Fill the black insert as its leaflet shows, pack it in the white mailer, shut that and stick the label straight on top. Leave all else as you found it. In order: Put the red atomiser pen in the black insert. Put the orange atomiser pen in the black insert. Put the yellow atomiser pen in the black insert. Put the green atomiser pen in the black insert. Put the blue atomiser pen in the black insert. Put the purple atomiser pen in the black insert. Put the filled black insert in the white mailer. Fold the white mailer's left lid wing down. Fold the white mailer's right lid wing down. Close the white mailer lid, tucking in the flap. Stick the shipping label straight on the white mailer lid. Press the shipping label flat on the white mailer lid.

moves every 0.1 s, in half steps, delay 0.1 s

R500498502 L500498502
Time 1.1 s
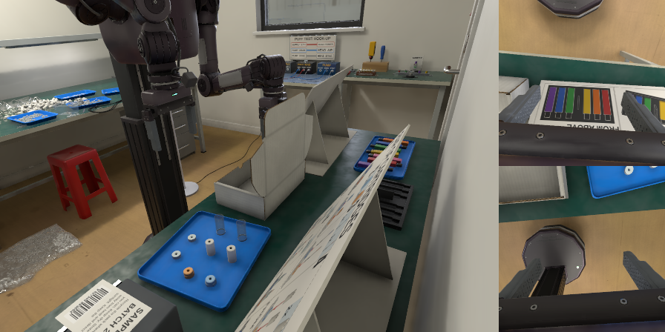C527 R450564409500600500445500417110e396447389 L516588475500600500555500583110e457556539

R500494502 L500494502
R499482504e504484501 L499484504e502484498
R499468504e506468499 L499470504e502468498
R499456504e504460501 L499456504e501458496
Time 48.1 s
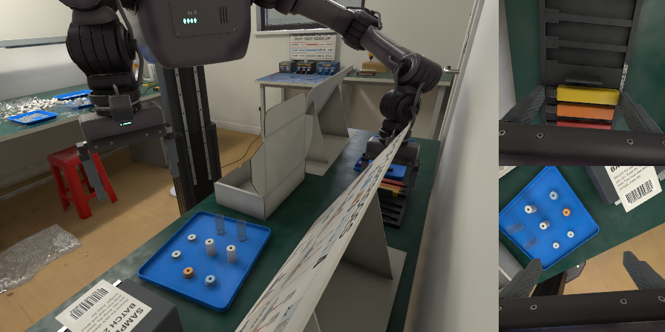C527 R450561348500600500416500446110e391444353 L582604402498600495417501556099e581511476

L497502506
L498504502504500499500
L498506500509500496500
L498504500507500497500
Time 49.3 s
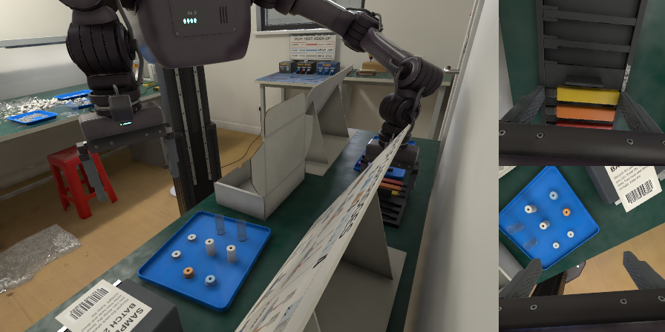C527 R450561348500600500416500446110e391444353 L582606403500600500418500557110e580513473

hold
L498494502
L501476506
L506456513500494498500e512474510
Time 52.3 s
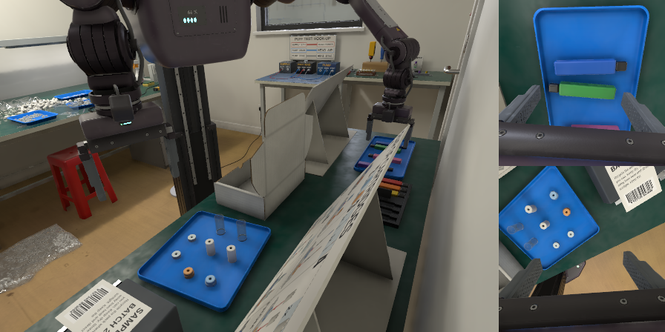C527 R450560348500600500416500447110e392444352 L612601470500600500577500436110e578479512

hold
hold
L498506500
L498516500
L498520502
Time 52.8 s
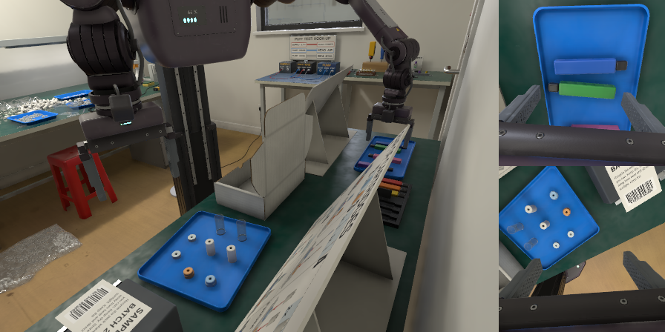C527 R450560348500600500416500446110e392444352 L612603470500600500577500436110e579480511

L498518502
hold
hold
L498500500498500498491
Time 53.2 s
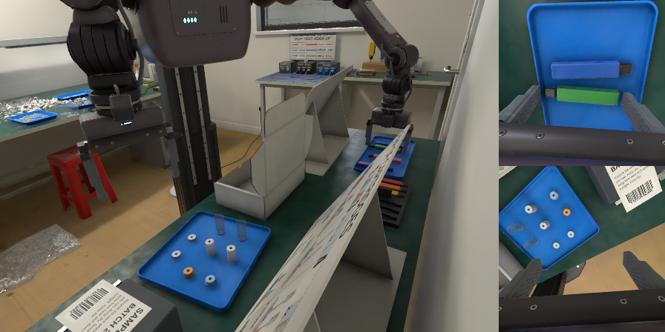C527 R450560348500600500416500446110e392444352 L612606470500600500577501436110e579482511

hold
hold
L498500500500500500500
L500500498498500500491
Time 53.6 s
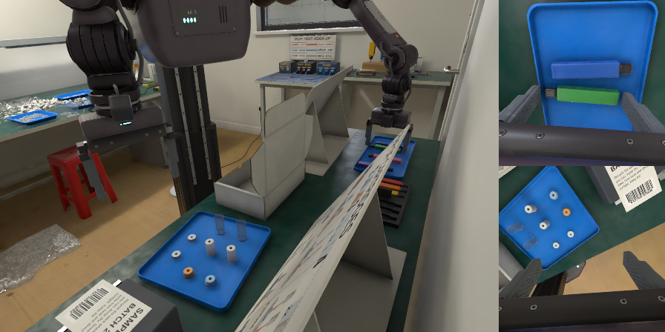C527 R450560348500600500416500446110e392444352 L611606471499600501577501436101e579482511

hold
L500500500500500498491
hold
L498496500
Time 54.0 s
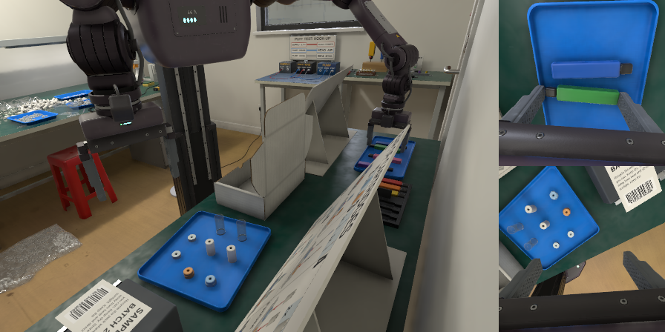C527 R450560348500600500416500447110e392444352 L612606470500600501577501436099e579483511

L496476499
L495456495498504500500
L486450475498528500500
L474458452500556500500
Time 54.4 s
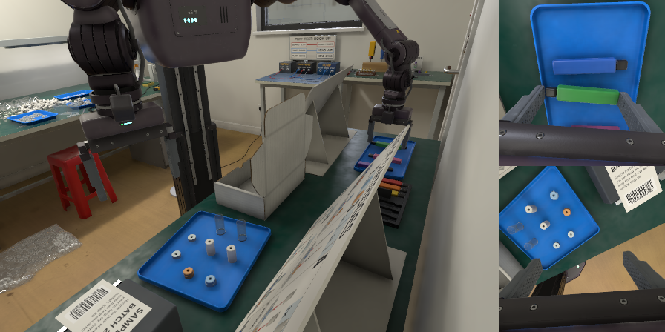C527 R450560348500600500416500446110e392444352 L611600469500600499574500433099e578477512

L466476434500576500500
L462492422498588500500
L461498417498594500500
L459498417498594500500
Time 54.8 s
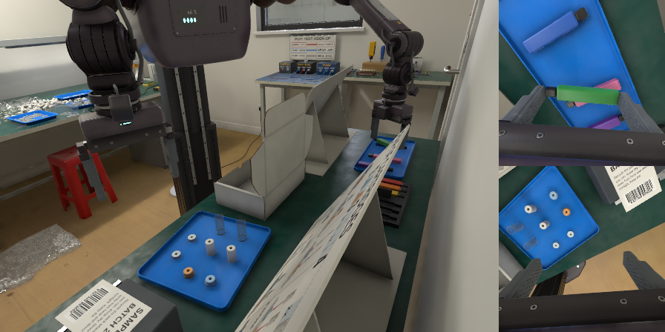C527 R450560348500600500416500447110e392444352 L604596453500600499522499402099e580484509

L459498417498594498500
L459498417496592497500
L459498417496592497500
L459498417498594498500
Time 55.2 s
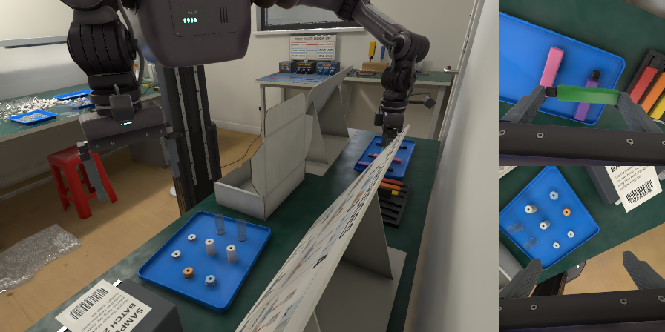C527 R450560348500600500416500446110e392444352 L595596434500600497452497413099e581497501

L459498417498594498500
L459500417496594497500e507538432
L461500417496594497500
L461496417497594495500
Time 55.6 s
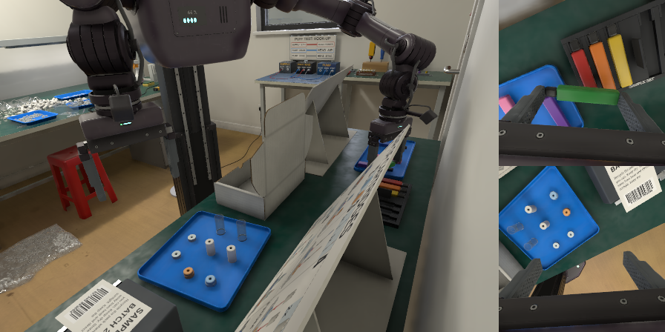C527 R450561348500600500416500446110e392444353 L586596415499600496405498468099e582506487

L458498419497594495500
L460500421497590495500e499510418
L467502437497578495500e501498431
L478508455498562498500
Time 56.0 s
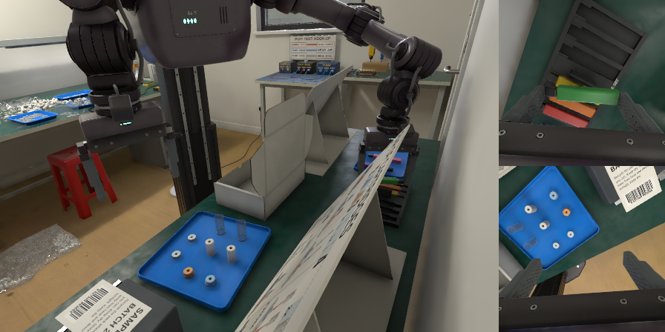C527 R450560348500600500416500447110e392444353 L578596397499600495407501537099e582508471

L485520473498536500500
L490526486
L497516495
L498504500
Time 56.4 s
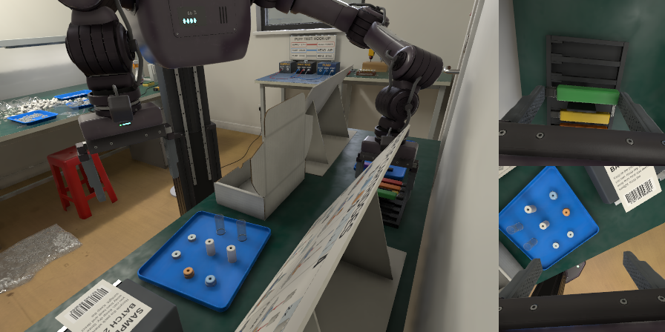C527 R450561348500600500416500446110e391444353 L575600392498600494418502557099e581510466

hold
hold
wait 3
L501498504
hold
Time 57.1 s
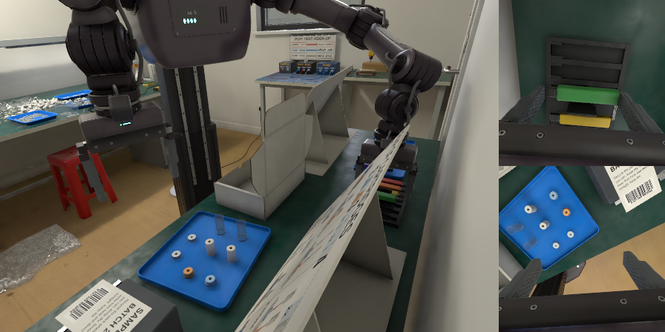C527 R450561348500600500416500447110e391444353 L575601392498600494417502556099e581510467

hold
hold
L497512504
L497522506
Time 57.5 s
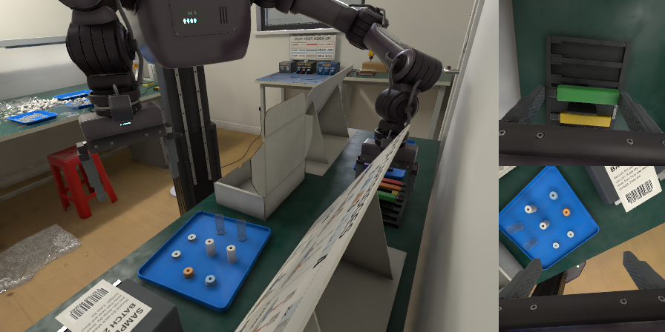C527 R450561348500600500416500446110e391444353 L575601392498600494417502556099e581511467

L499516506
L499504504
L499500506
hold
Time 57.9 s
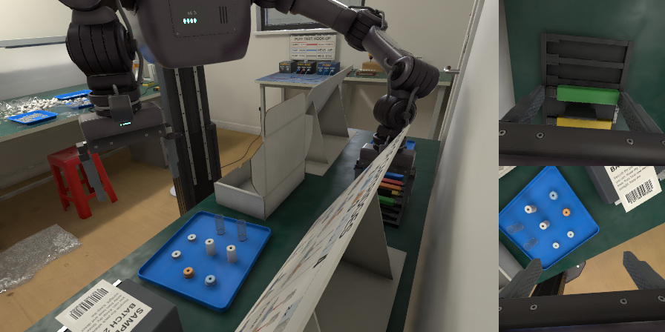C527 R450561348500600500416500446110e391444353 L575604393498600494417502556099e580511467

L499502506
L497502506502502498500
L497504504507500497500
L498506500511500496500
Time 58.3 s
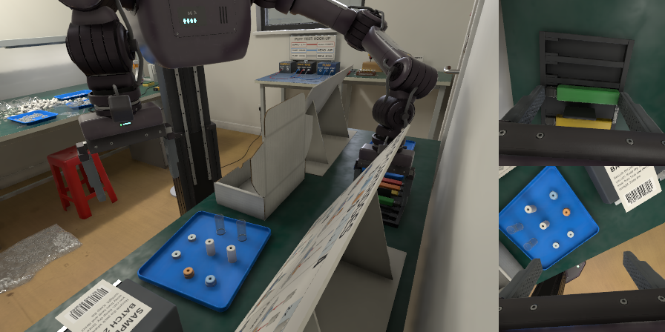C527 R450561348500600500416500446110e391444353 L575605393499600495418502557099e580512466

hold
L500500500
hold
hold
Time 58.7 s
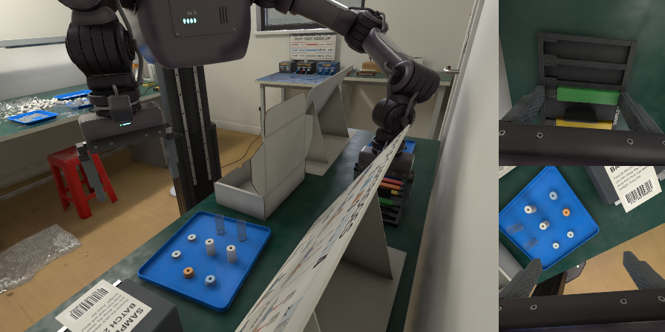C527 R450561348500600500416500446110e391444353 L575606393501600500418501557099e580512463

L498498502500500500511
L498498502
hold
hold
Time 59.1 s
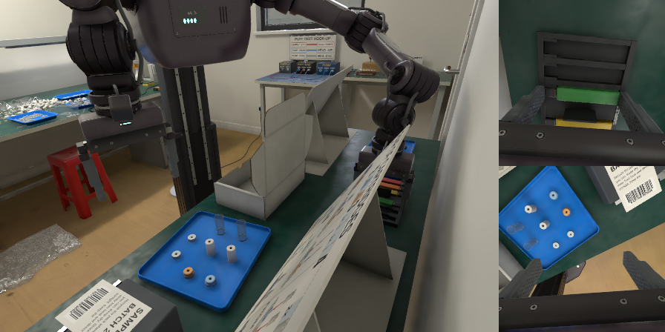C527 R450561348500600500416500447110e391444353 L575606393501600500418501557099e579512463

hold
hold
L500496502
L501478504
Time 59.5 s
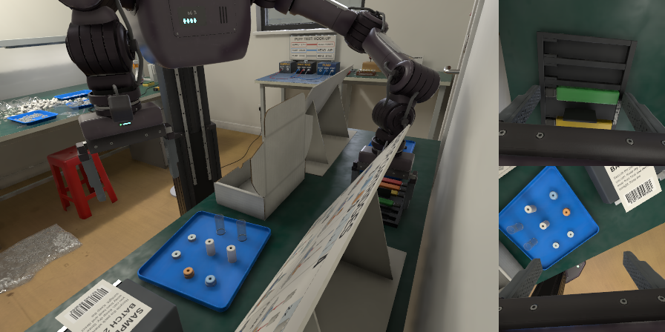C527 R450561348500600500416500446110e391444353 L575605393501600500418501557110e580512463

L504458511500494500500e513476507
L514458531500468500500e518470526
L526468554500440500500e513478547
L537482572500420500500e510482565
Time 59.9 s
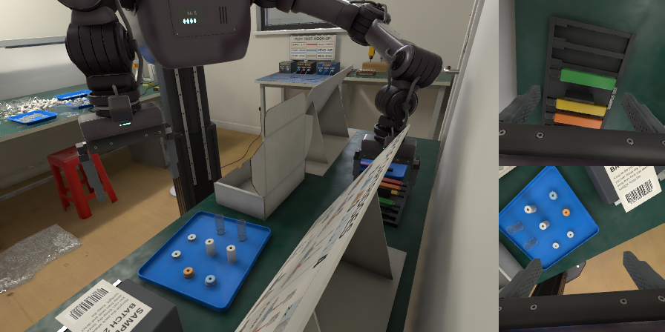C527 R450561348500600500416500446110e391444353 L578597400501600500406501535110e583507470

L541494583500410502500
L543500585498408502500
L545500586500408500500
L543498583500408500500
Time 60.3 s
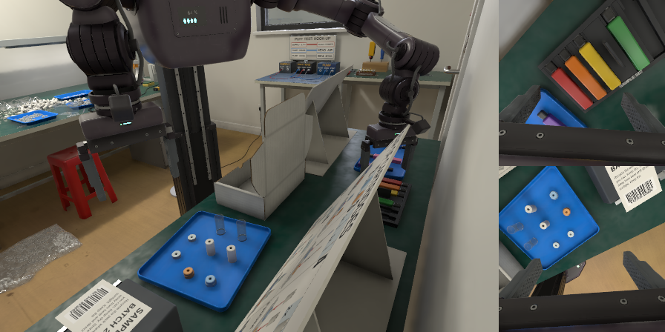C527 R450560348500600500416500447110e391444353 L588597418500600500406500466110e584502487

L543498583500408500500
L543500585500408500500
L543500585500408500500
L543498585500408500500
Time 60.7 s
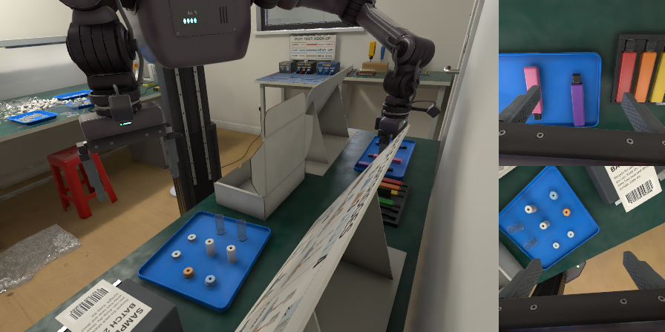C527 R450560348500600500416500447110e391444353 L598597437500600500451500413110e582493501

L543498585500406500500
L543498583500408500500
L543498583500408500500
L543498585500408500500
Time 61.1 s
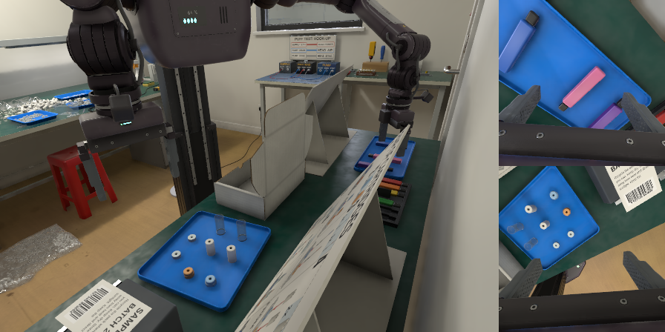C527 R450560348500600500416500447110e392444353 L609597456500600500521500402110e580484509

L541498583500408500500
L537500576500410498500
L531504565500420500500
L522514547500448500500
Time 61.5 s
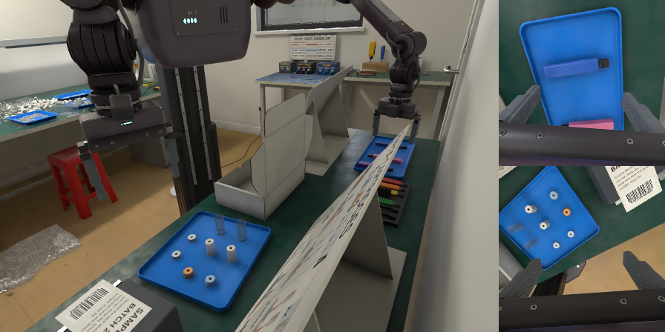C527 R450560348500600500416500446110e392444353 L617598472500600500578500437110e578478512

L513522527500478500500
L502516511
L497504504
L498498502500500498500
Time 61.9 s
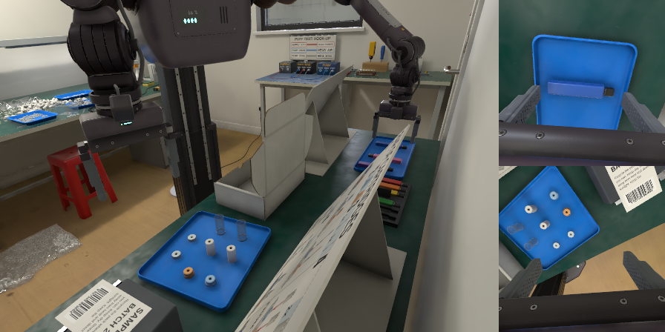C527 R450560348500600500416500446110e392444353 L619601476500600500584500445110e578480512

hold
hold
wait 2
L496498499
L496498497
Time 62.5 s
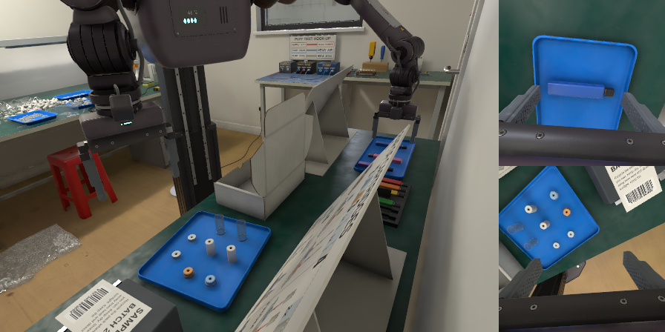C527 R450560348500600500416500446110e392444353 L619601476500600500584500445110e578479512

hold
hold
hold
L498508502
L496518501
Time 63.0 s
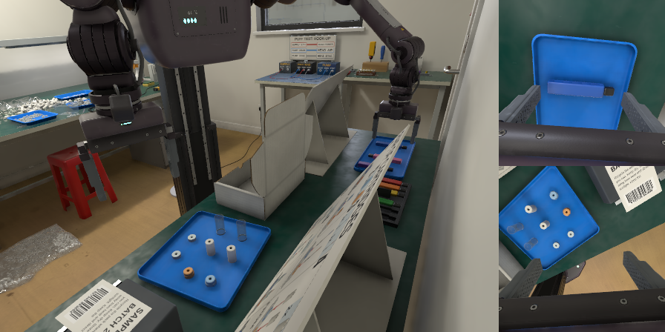C527 R450560348500600500416500447110e392444353 L620601476500600500584500445110e579480512

L498520500
L498518500
L496510501
hold
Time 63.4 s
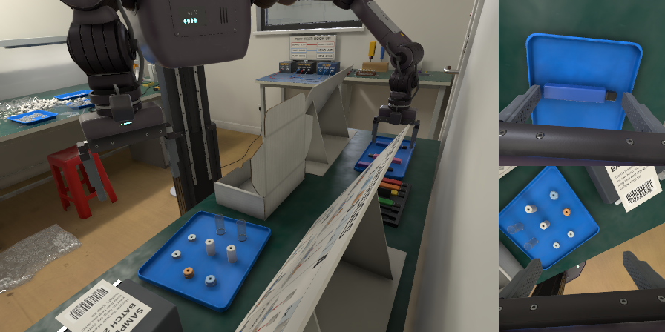C527 R450560348500600500416500447110e392444353 L619606475500600500584500445110e579483511

L498498502
hold
L498498500500500500491
hold
hold
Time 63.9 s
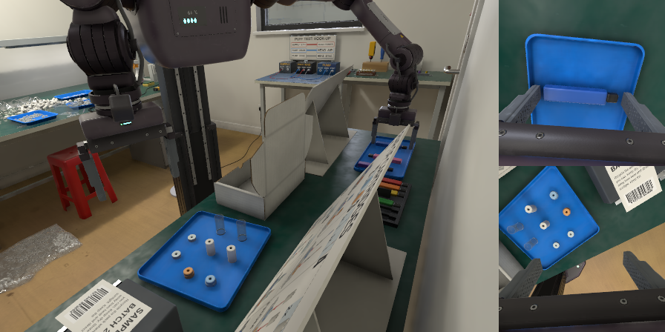C527 R450560348500600500416500447110e392444353 L619606476500600500584500445110e579483510

hold
hold
L498498502500500500491
hold
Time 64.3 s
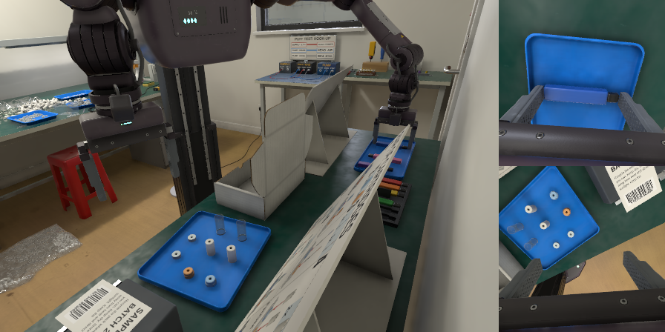C527 R450560348500600500416500447110e392444353 L619606476500600500584500445100e579483510

L498498502500500500491
L496494499
L496476499
L493456493
